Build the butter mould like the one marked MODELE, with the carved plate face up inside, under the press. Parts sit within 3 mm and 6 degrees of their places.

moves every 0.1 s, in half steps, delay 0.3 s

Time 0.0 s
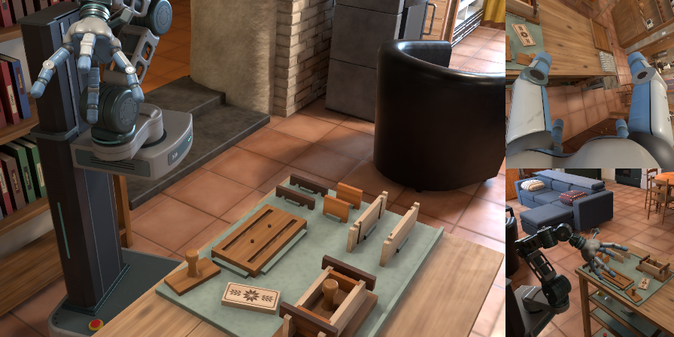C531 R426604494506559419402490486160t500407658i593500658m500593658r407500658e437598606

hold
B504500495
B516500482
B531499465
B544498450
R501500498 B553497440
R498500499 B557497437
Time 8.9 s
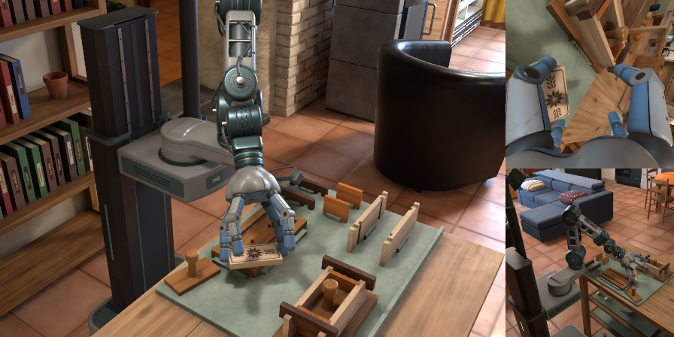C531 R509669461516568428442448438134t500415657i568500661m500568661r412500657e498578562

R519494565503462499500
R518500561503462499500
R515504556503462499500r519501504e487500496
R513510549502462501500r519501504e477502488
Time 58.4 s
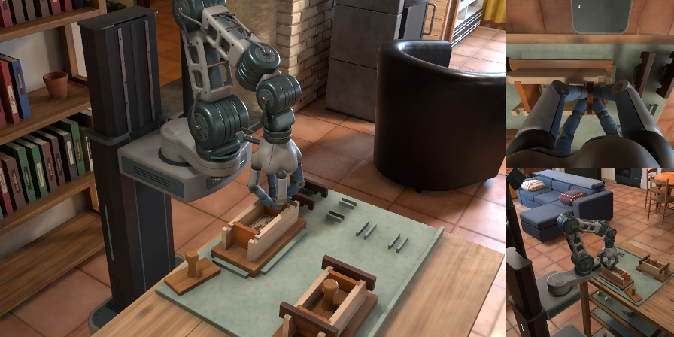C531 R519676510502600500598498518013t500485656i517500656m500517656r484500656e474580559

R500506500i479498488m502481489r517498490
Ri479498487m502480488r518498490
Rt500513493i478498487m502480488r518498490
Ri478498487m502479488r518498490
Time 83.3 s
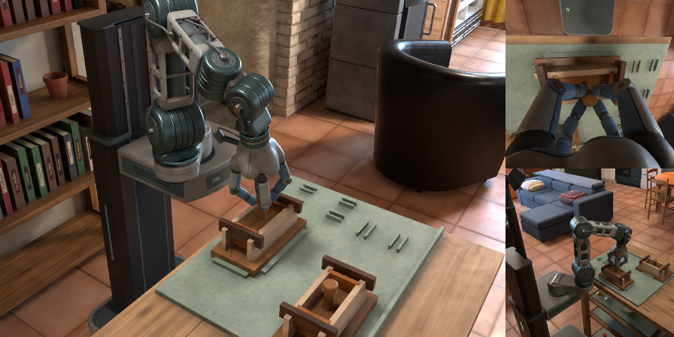C531 R511666498513598517598485515021t500480656i520500656m500520656r480500656e460578538

R500510500t500520489i468499478m499466477r534499476
R500510500i468499478m499466477r534499476
R500510500i468499478m499466477r534499476
R500510500i468499478m499467477r534499476
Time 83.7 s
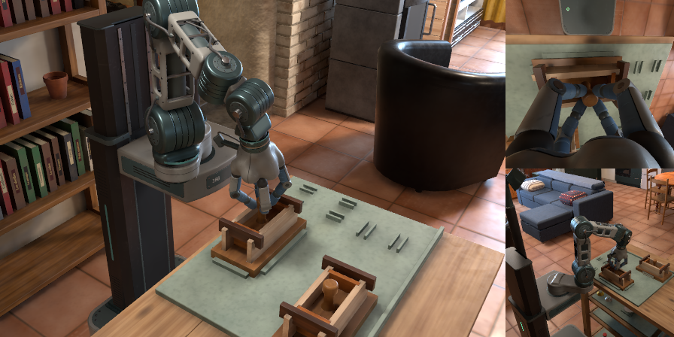C531 R511668498513598517598485515021t500480656i520500656m500520656r480500656e461578537

R499510502i468499478m499466477r534499476
R500508500i468499478m499466477r534499476
R500506500i468499478m499467477r534499476
Ri468499479m499467477r534499476
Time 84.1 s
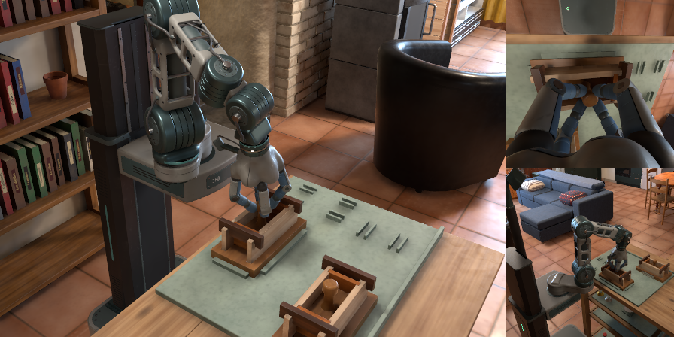C531 R511671498513598517598485515021t500480656i520500656m500520656r480500656e461578536

Ri468499479m499467477r534499476
Ri468499479m499467477r534499476
Ri468499478m499467477r534499476
Rt500515492i475499485m499474484r527499483
R500502500t500505498i491500496m500491496r510500496
R500500500t500499500i501500500m500501500r499500500
Rt500497500i503500500m500503500r497500500
R502500501t500495500i505500500m500504500r495500500
R502498501t500492500i508500500m500508500r492500500
R500494500t500493501i507500501m500507501
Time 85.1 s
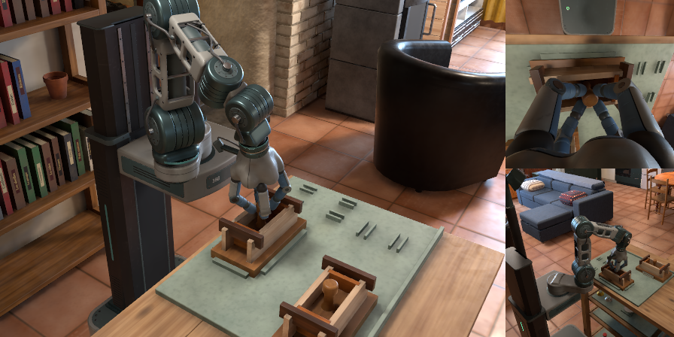C531 R511671498513598517598485515024t500479656i521500656m500522657r478500657e461578536

R498476499r495500501
R496454494
R482434479
R466424462
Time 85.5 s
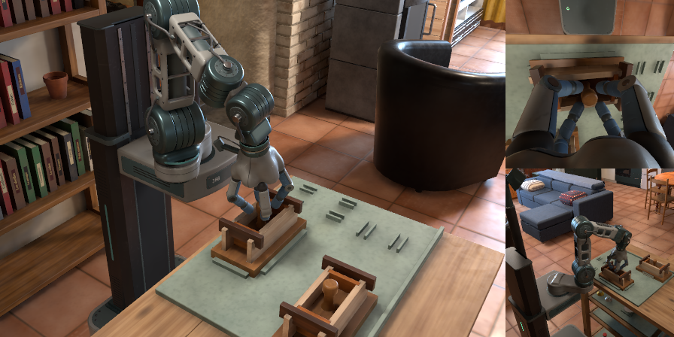C531 R511670498513598517598485515039t500471657i529500657m500529657r471500657e461578536

R454430449e489502475
R452444448
R458464455
R467480466
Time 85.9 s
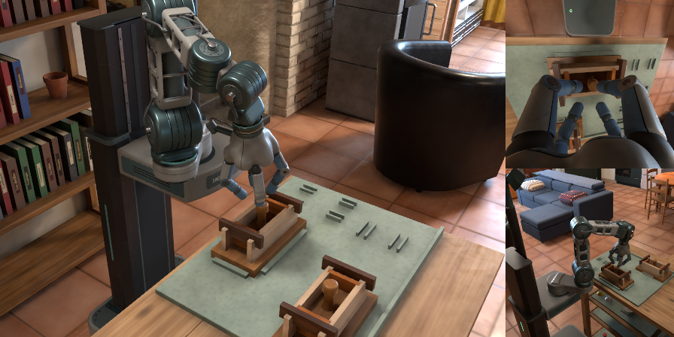C531 R506656493513598517598485515041t500470657i530500657m500530657r469500658e459578538

R481494481
hold
R500500500
hold
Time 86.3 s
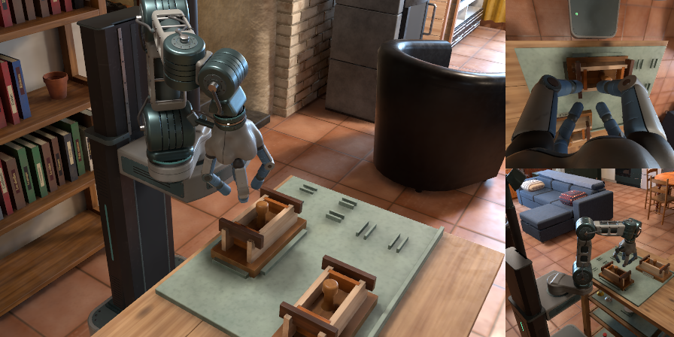C531 R498650484513598517598485515041t500470657i530500657m500530657r469500658e458578532

hold
hold
hold
hold
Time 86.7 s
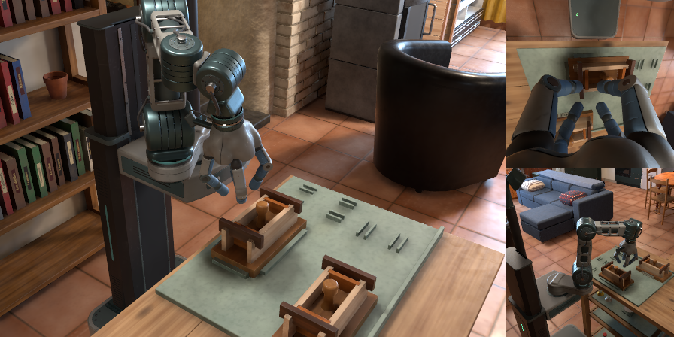C531 R498650484513598517598485515041t500470657i530500657m500530657r469500658e458578531

hold
hold
hold
hold
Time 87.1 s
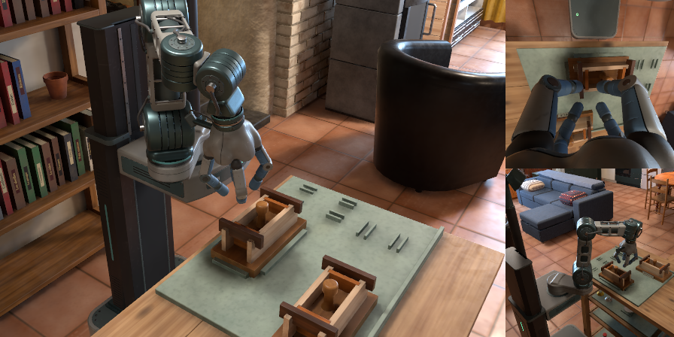C531 R498650484513598517598485515041t500470657i530500657m500530657r469500658e458578531

done
